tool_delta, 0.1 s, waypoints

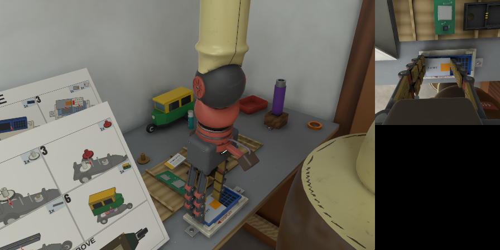R 26 450 461, -7 99 7, 70 0 71, 58. Camera 492, -2 49 87, 100 3 0

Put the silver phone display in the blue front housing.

R500500500500500500507
